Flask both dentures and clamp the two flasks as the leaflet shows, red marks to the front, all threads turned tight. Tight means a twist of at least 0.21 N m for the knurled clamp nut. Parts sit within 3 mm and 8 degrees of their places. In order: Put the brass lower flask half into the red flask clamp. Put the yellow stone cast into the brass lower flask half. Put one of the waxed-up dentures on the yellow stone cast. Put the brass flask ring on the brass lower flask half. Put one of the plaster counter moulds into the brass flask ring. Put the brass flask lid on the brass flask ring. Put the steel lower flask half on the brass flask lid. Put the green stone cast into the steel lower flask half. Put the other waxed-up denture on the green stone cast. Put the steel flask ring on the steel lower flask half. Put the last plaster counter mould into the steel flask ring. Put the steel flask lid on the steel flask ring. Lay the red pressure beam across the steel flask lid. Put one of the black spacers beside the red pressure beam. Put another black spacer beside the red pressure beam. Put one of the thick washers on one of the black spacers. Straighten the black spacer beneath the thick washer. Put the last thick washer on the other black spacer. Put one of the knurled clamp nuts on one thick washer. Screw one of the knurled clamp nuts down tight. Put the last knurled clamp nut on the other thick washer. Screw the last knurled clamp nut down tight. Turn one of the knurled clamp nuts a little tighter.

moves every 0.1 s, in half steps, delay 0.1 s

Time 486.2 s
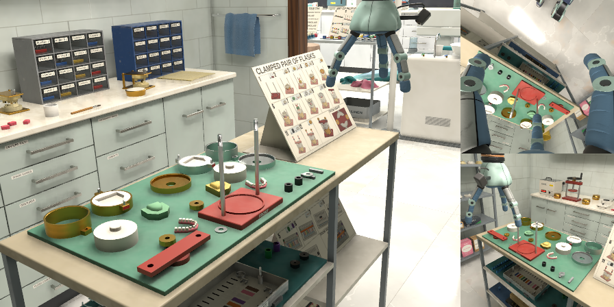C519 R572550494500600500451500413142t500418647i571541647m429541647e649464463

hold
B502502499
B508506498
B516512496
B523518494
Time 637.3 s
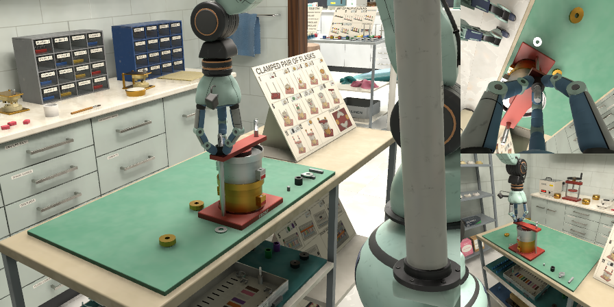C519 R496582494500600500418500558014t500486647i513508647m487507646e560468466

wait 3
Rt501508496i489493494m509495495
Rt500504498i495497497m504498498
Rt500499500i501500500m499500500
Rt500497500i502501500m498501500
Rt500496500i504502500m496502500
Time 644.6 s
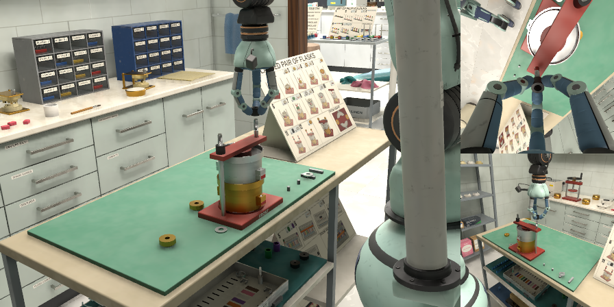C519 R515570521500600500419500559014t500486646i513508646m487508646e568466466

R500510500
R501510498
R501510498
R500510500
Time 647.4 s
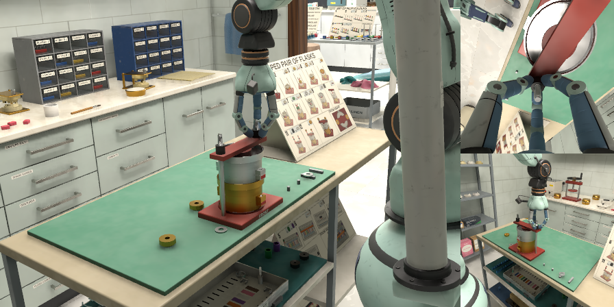C519 R515582521500600500419500558014t500485646i514507647m487507646e564468470

hold
Rt500505498i494497497m505497498
Rt500501500i499500500m501500500
Rt500498500i502501500m498501500
Rt500496500i503502500m497502500
Rt500490500i508504500m492504500
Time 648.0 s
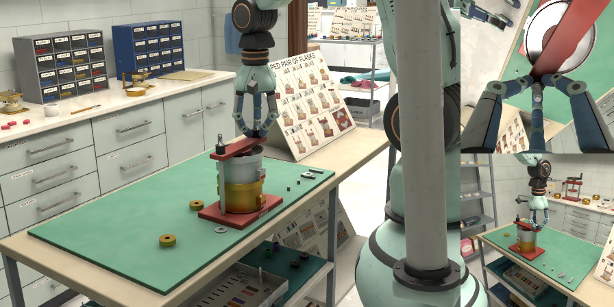C519 R515582521500600500419500558018t500484647i516508647m486508646e564468470

Rt500490500i507505500m492505500
Rt500494500i505503500m494503500
hold
R500490500
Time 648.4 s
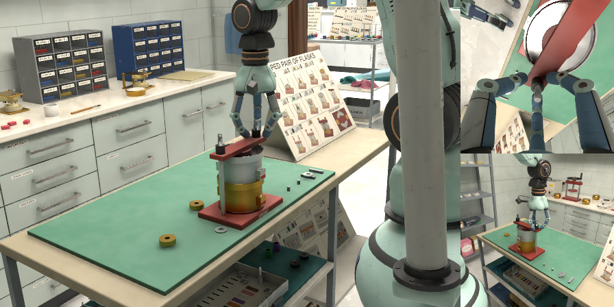C519 R515582521500600500419500558035t500474647i522512647m478512646e564468470

R500472500
R504448501
R508424507502502501500
R522428521501508498500
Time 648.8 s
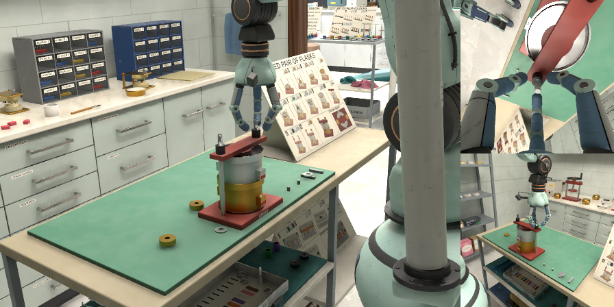C519 R515574521499600500419500559035t500474647i522512647m478512646e568467466

R546458544501514498500
R560504559500520500500
R562546560500524500500
R557572556501524498500
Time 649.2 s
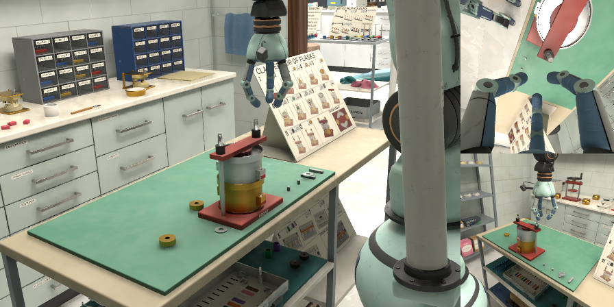C519 R525569530499600500426499568035t500474647i522512647m478512646e569467468

R549584549501524498500
R546590544501524498500
R544592543501522498500
R544592543503522499500
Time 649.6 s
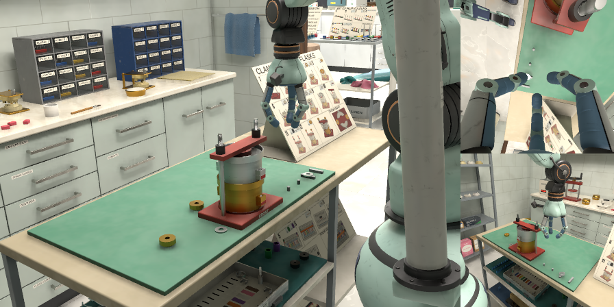C519 R536586541500600500440500580035t500474647i522512647m478512646e565471481

R545594541503522499500
R543592540502522501500
R538584537502520501500
R531572528503516499500
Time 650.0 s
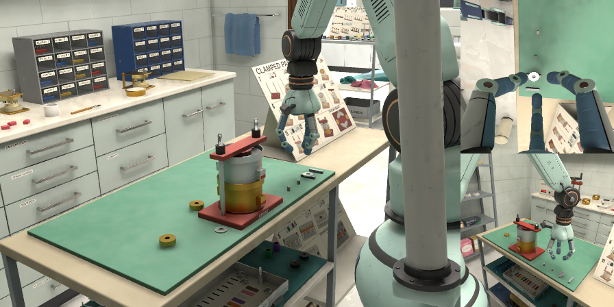C519 R545606550500600500453500588035t500474647i522512647m478512646e562479497

R516556514
R506536506
R502516501500500500500
R500504500
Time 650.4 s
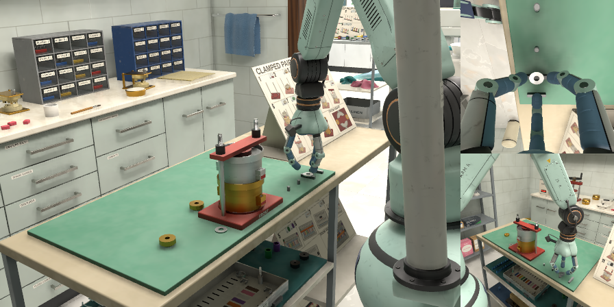C519 R549616553501600500458500591035t500474647i522512647m478512646e561483503

hold
hold
R500502500
R499506497
R499510497500502500500
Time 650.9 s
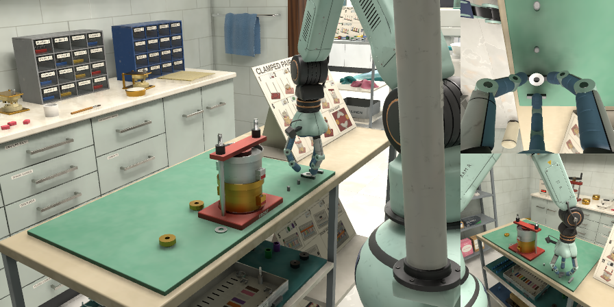C519 R548617553500600500458500591035t500474647i522512647m478512646e561483504

R499510497
R500510500
R500512500
R500512500
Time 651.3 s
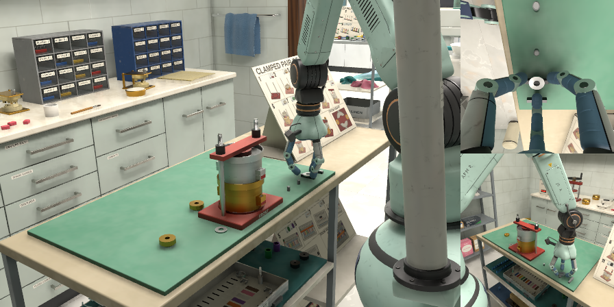C519 R548620552500600500459500591035t500474647i522512647m478512646e560485505

R500510500
R500510500
R500510500
R500500500
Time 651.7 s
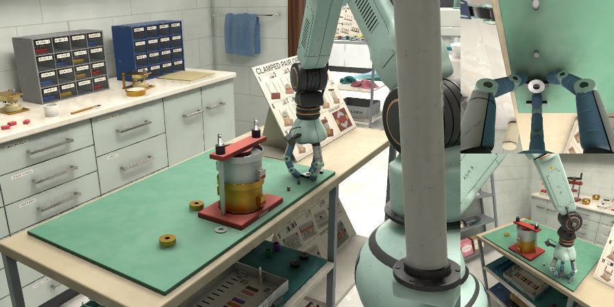C519 R548621552500600500459500591035t500474647i522512647m478512646e560486506

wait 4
Ri499501500
Rt500503500i497499500m501500501
Rt500512500i489494500m510495501
Rt500512500m510495500
Rt500504499i497498499m504498499
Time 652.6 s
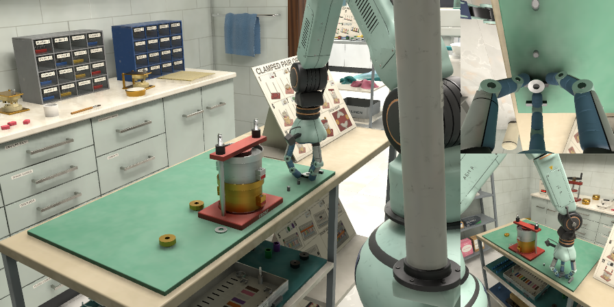C519 R548621552500600500459500591022t500482647i517509648m483510648e560485506

Rt500505497i494497496m507496496
Rt500508496i490494494m510494494
Rt500509496i488493494m512493494
R500482500i489494495
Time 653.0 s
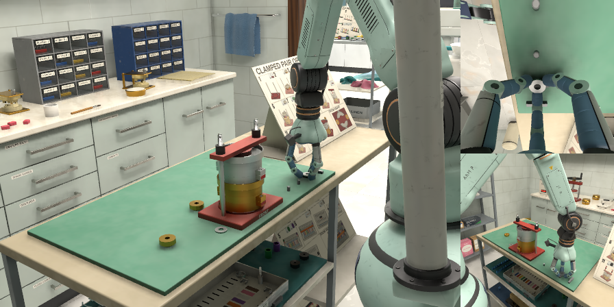C519 R548621552500600500459500591020t500483646i515508646m483509646e560486506

R501460498i490495495
R488434485i490496496
R469416466499500502500
R457406453
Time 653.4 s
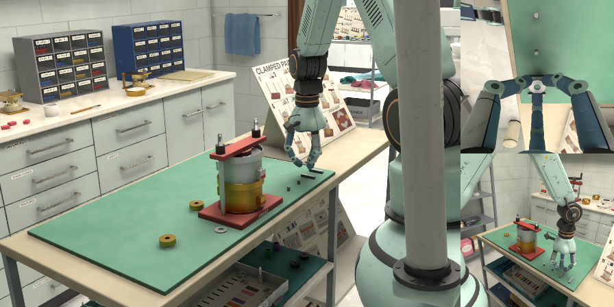C519 R545608549500600500459500591020t500483646i515508646m483510646e562478496

R453404447
R451404445
R451404445
R451404447
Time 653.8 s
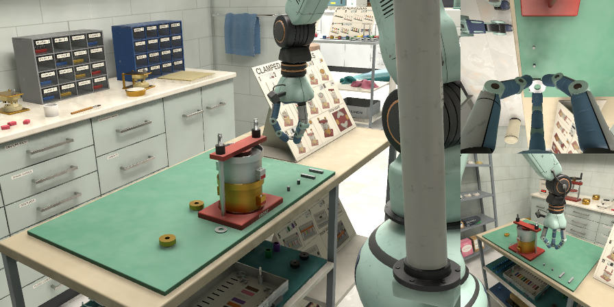C519 R535587537500600501459499591020t500483646i515508646m483510646e566469477

R449402446
R446408441
R442416435
R435434426
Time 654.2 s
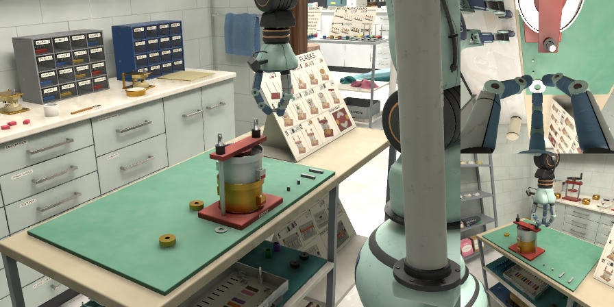C519 R524568525500600501459499591020t500483646i515508646m483510646e572466463

R425454419
R420482415
R417506412i489496495m511492494
R422524413
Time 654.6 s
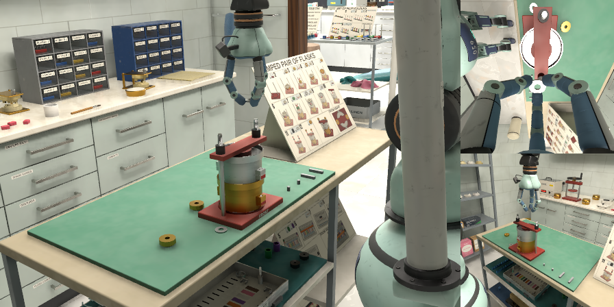C519 R507562507500600501459499591020t500483646i515508646m483509646e573465461

R427532417
R445538438
R469540468
R488530487
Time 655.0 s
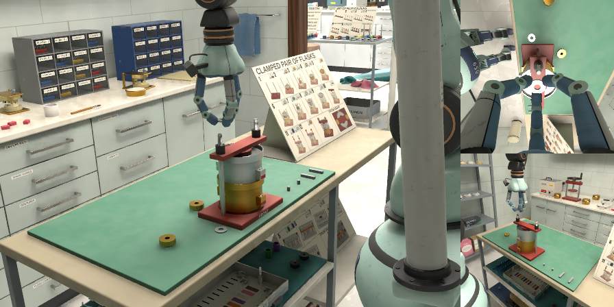C519 R496570494500600501459500591020t500483646i515509646m483509646e566466463

Ri491495496m511494495
Rt500506497i494497497m508496496
hold
Rt500506498m509495496
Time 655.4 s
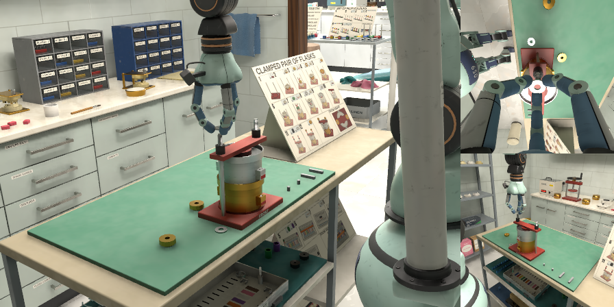C519 R496571494500600500459500591020t500483646i515509646m483510647e566467463

R498504499
R496506499
R496508499
R498508499
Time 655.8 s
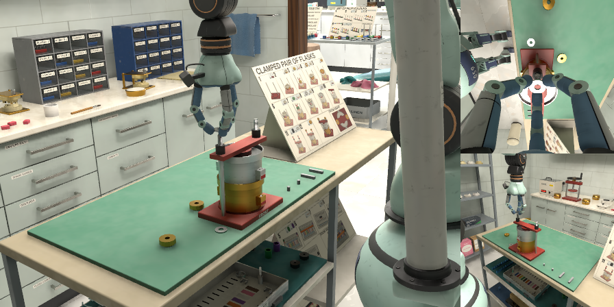C519 R495572493500600500459500591020t500483646i515509646m483510646e565467463

R500510500
R502510501
R500510500
R500510500
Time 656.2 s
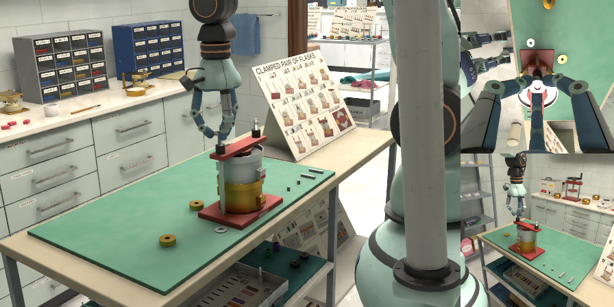C519 R495575493500600500459500591020t500483646i515509646m483510646e564467464

R500510500
R500508500
R500508500
R500510500
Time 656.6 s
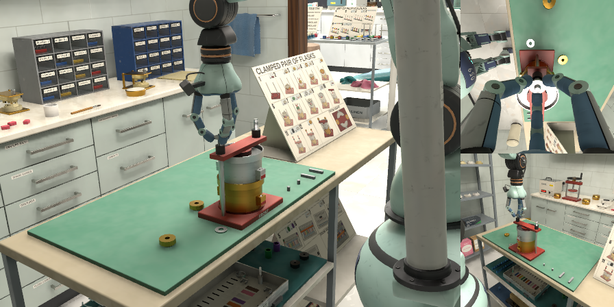C519 R495576493500600500459500591020t500483646i515509646m483510646e563467464

R500510500
R500510500
R500510500
R500510500
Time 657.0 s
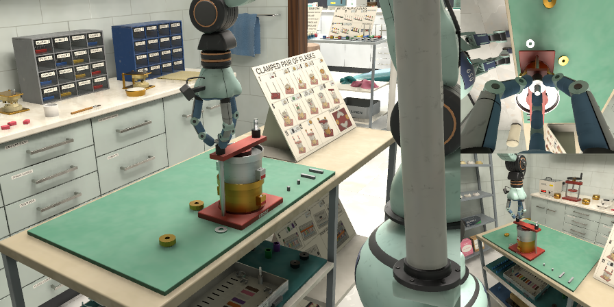C519 R495579493500600500459500591020t500483646i515509646m483510646e562468465

R500508500
R500508500
R500508500
hold
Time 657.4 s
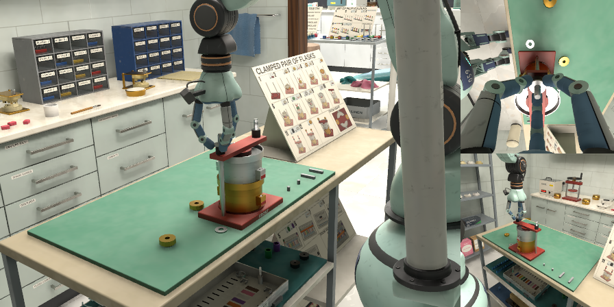C519 R495580493500600500459500591020t500483646i515509646m483510646e561468465

Rt499507497i492496497m510494496
Rt500504498i493496497m507496497
Rt500503498i495497497m506497497
R500492500m507497497
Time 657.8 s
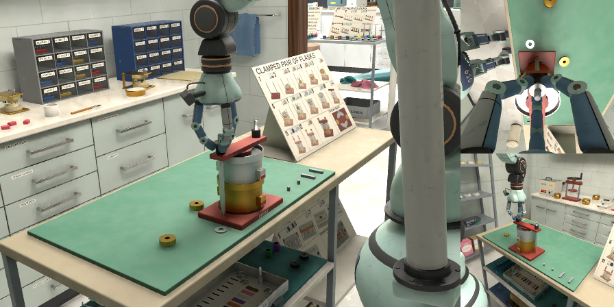C519 R495581493500600500459500591015t500485646i513508645m485508646e561468465

R500484500
R500484500i495497498
hold
hold
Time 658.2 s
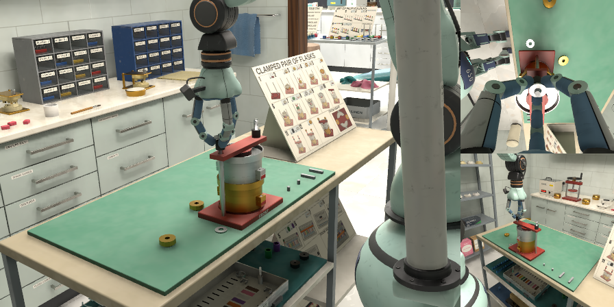C519 R495578494500600500459500591015t500485645i513507645m485508646e562468465

hold
hold
hold
R501502498
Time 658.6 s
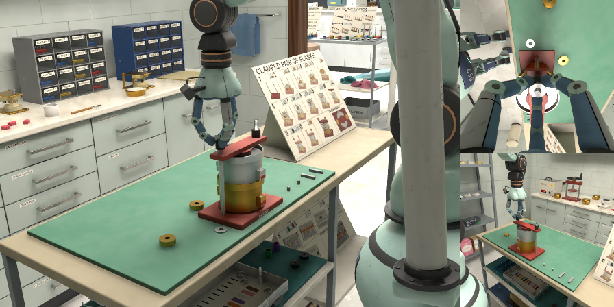C519 R495578494500600500459500591015t500485645i513507645m485508646e562468465

R499506497
R499508497
R499510497i494497498m507496497
R499512497t500504498i493497497m508495496
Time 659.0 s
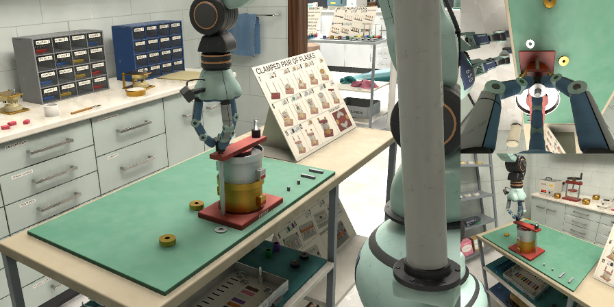C519 R495580493500600500459500591015t500485645i513507645m485508646e561468465

R499512497t500505498i492496496m509495495
R501512498m510495495
R501510498t500505498i492495496m511495495
R500500500
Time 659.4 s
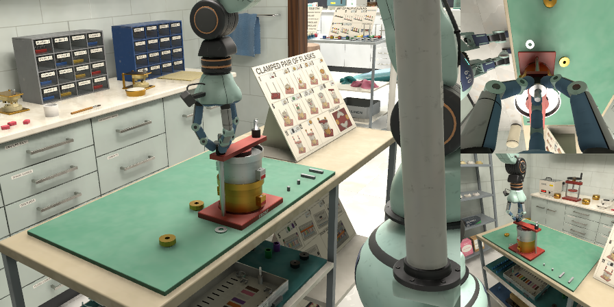C519 R495581493500600500459500591014t500486645i512508645m485508645e560468465

hold
R499500497
hold
hold
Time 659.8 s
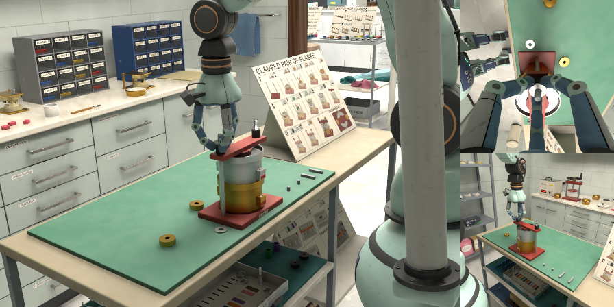C519 R495581493500600500459500591014t500486645i512507645m485508646e561468465

hold
R501492498
R501484498
R499486497
hold
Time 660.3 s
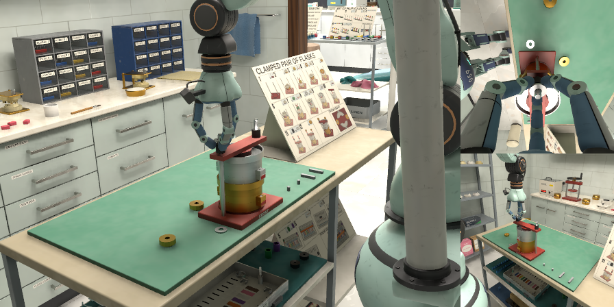C519 R495579493500600500459500591015t500486645i512508645m485508646e562468465

hold
Rm511494494
R501498498
R501500498504500499500
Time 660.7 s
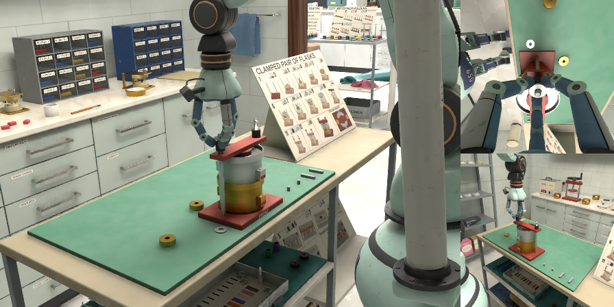C519 R495579493500600500459500591014t500486645i512508645m485508646e562468465

R501502498506500500500
R501502498508500501500
R501502498509500499500m511495495
R501506498t500504498
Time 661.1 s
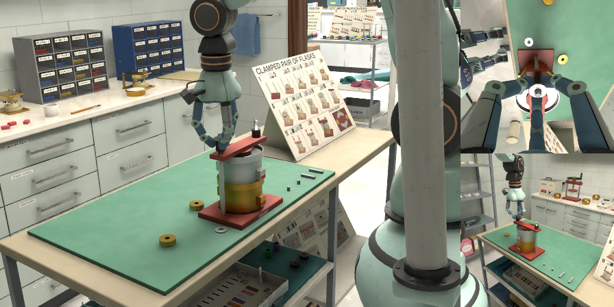C519 R495579493500600506459495591014t500486645i513507645m485508646e562468464

R500510500t500503499i493496496m510495496
R500510500t500504498i492496495m511494494
R501510498t500503499i493497497m509496496
R501510498t500502499i495498497m507497496
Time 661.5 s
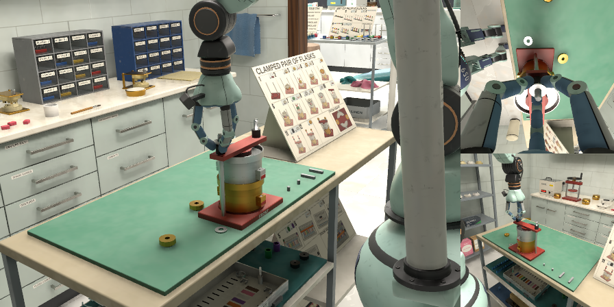C519 R495581493500600507459494591014t500486645i513507645m485508646e561468464

R501512498t500502499i494497497m509496496
R500498500t500503498i493496496m510495495
R500496500t500504498i492496496
hold
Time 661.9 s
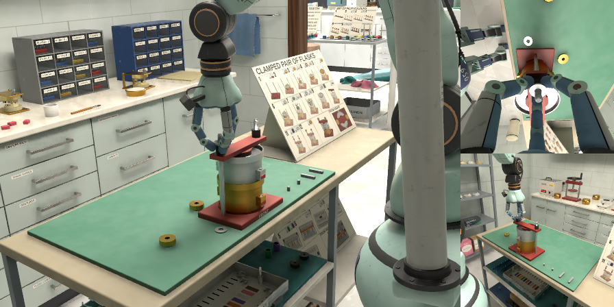C519 R495581493500600507459494591015t500486645i513507645m485508645e561468464

hold
hold
hold
R501490498t500502500i495498498m507496497
R501482498
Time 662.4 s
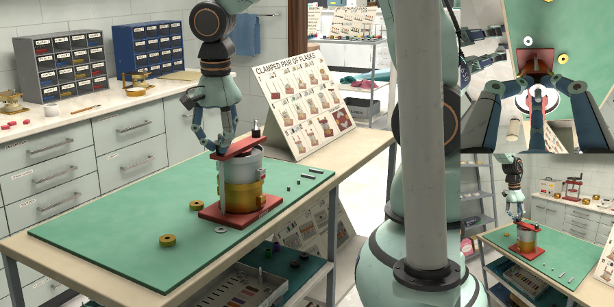C519 R495581493500600507459494591015t500486645i513507645m485508645e561468464

R501486498
hold
Ri494497497m508496496
Rt500503498i493496496m510495495
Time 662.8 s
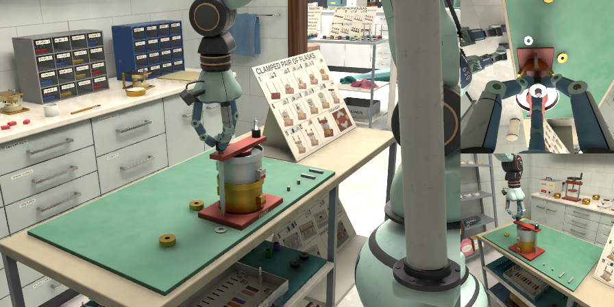C519 R495579493500600507459494591015t500486646i513508645m485508646e562467464

R500500500t500505498i491495496m511494495
R499502502496500501500
R499506502494500500500t500503498i493497497m509496495
R499508502492500499500t500502499i495498498m508497497
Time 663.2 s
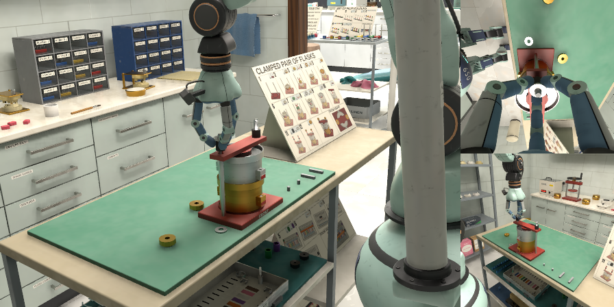C519 R495579493500600504459496591015t500486646i513507645m485507646e562468464

R499508502491500501500
R499508502
R502508501
hold
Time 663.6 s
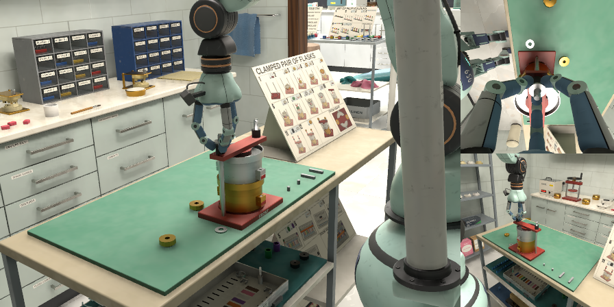C519 R495581494500600500459500591015t500485646i513507645m485507646e560468465

R500500500
Rt500504498i494498497m508496496
hold
hold
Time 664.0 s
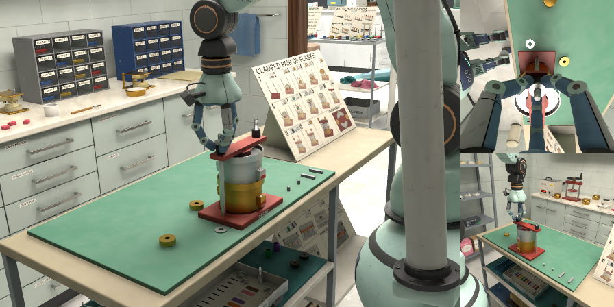C519 R495581494500600500459500591015t500485646i513507645m485507646e560468465

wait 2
Rm508497496
Rt500502499i497499499m504498498
Rt500499500i501500500m499500500
Rt500497500i502501500m498501500
Rt500496500i504502500m496502500
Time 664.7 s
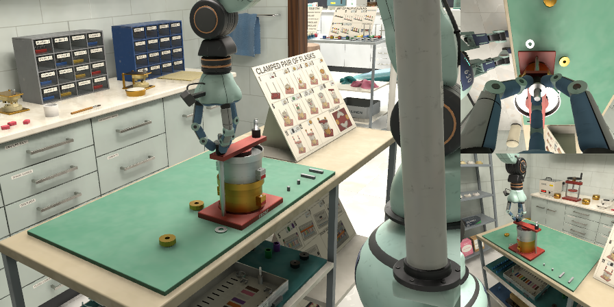C519 R495581494500600500459500591018t500484646i514507645m484508646e560468465

Rt500488500i511507500m490507500
Rt500487501i511507501m490507501
Ri509506501
hold
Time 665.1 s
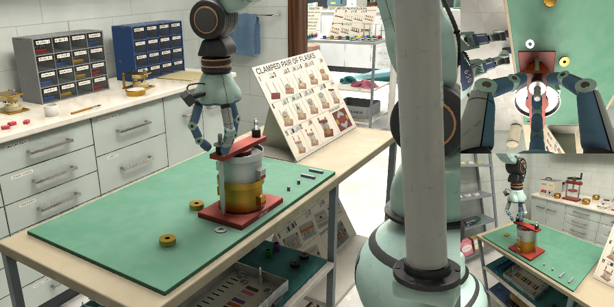C519 R495581494500600500459500591042t500471647i524514646m475514646e560468465

hold
hold
R500486500500494500500
R500466500502486501500
R499444497502470501500
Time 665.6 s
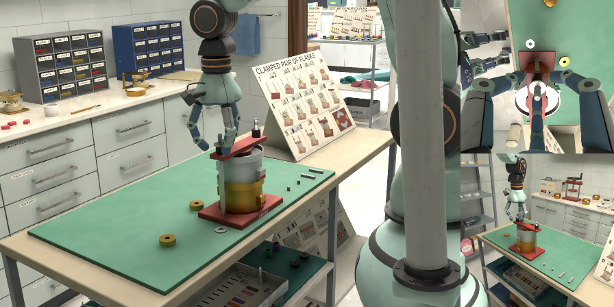C519 R495579494500600500456500590045t500469647i526515646m473515647e562468464

R496426494502452501500
R486440487502436501500
R474480478502426501500
R463526472501420503500
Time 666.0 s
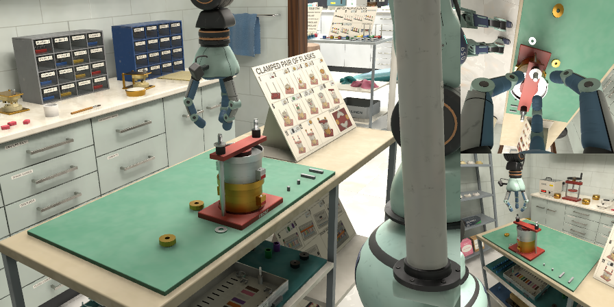C519 R493567492498600502425498566045t500469647i526515646m473515647e566466462

R456564468501420503500
R456586463501420503500
R458594464501426503500
R462598470499436502500
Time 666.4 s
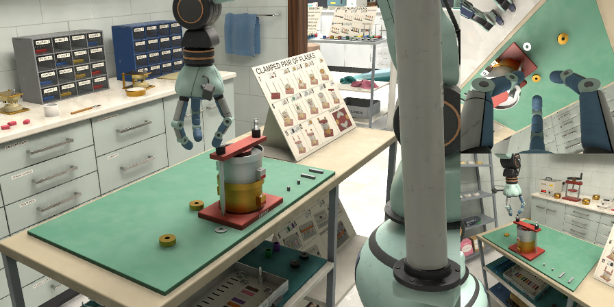C519 R484581484496600501401496512045t500469647i526515646m473515647e554470465

R469606474499446502500
R479604482499462502500
R487598489499478502500
R493580495499490502500
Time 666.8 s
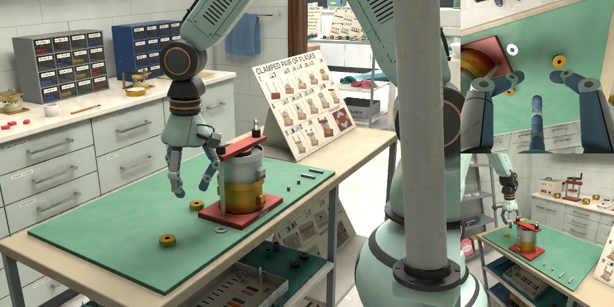C519 R478603479496600499403496477045t500469647i526515646m473515647e537478468

R498558499499496502500
R500532500
R503514499
hold
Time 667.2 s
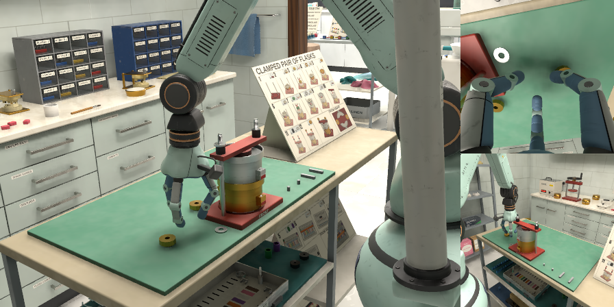C519 R477614479496600499404495474045t500469647i526515646m473515647e532482469

R500500500
Rt500499500i501501500m499501500
Rt500487500i512507500m489507500
Rt500475500i522513500m479513500
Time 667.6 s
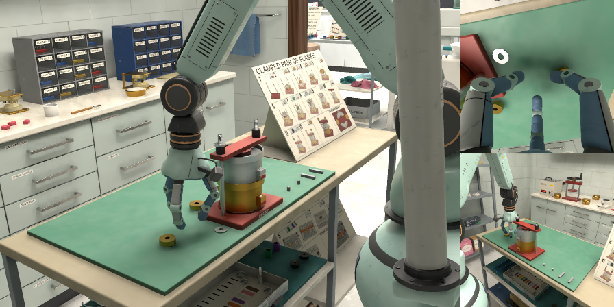C519 R477614479495600499404495474051t500466647i529517646m471517647e532482469

Rt500466500i530517500m470517500
hold
Rt500486499m486508499
hold
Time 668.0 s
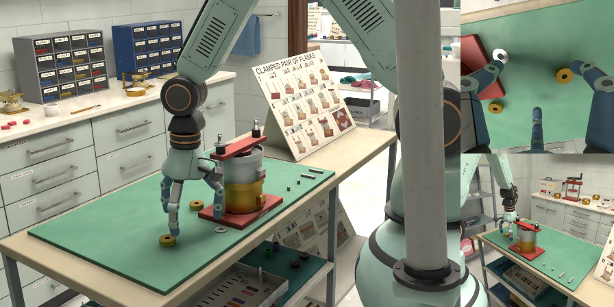C519 R477614479495600499404495474116t500433647i557533647m443533647e532482469

hold
Ri501501500
hold
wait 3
R500504500
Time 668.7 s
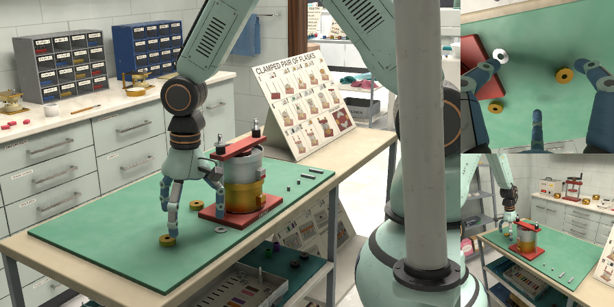C519 R477614479495600499404495474120t500432646i559534646m442534647e532482469

R502508501
R502512501
R502512501
R502510501
